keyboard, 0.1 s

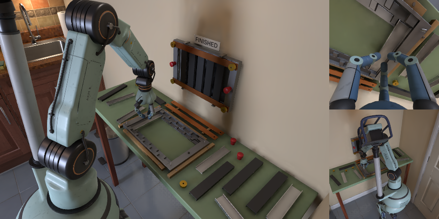R -94 624 802, 0 100 0, -64 0 77, 18, tips 0 -17 147, 15 9 146, -15 8 146. Base. Camera 677, -1 59 80, 100 2 0

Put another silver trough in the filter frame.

> a14 r2 w18
